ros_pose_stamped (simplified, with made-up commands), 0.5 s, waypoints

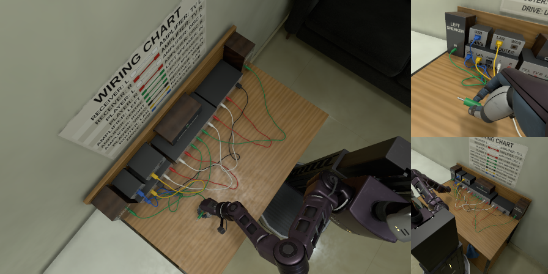R 426 -450 102, 50 -2 -87, -3 -100 0, 1, tips 13 30 105, 14 49 106, 6 37 54, -8 35 48, -18 34 44. Base. Camera 368 -467 1240, -19 -15 -97, -61 79 0
pose: {position: {x: 0.4256, y: -0.4496, z: 0.1023}, orientation: {x: 0.966, y: -0.015, z: 0.259, w: 0.005}}
gripper: {position: 0.0010}
thumb: {thumb_x: 0.0131, thumb_y: 0.0296, thumb_z: 0.1047}
index: {index_x: 0.0138, index_y: 0.0495, index_z: 0.1065}
middle: {middle_x: 0.0057, middle_y: 0.0369, middle_z: 0.0545}
ring: {ring_x: -0.0082, ring_y: 0.0346, ring_z: 0.0484}
little: {little_x: -0.0182, little_y: 0.0343, little_z: 0.0436}
base: {forward: 0.0000, left: 0.0000, turn_left: 0.000}

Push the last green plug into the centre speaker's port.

pose: {position: {x: 0.3895, y: -0.4725, z: 0.1212}, orientation: {x: 0.920, y: -0.295, z: 0.245, w: 0.078}}
gripper: {position: 0.0000}
thumb: {thumb_x: 0.0145, thumb_y: 0.0395, thumb_z: 0.1018}
index: {index_x: 0.0151, index_y: 0.0390, index_z: 0.1033}
middle: {middle_x: 0.0056, middle_y: 0.0369, middle_z: 0.0551}
ring: {ring_x: -0.0082, ring_y: 0.0347, ring_z: 0.0482}
little: {little_x: -0.0179, little_y: 0.0338, little_z: 0.0441}
base: {forward: 0.0003, left: 0.0000, turn_left: 0.000}
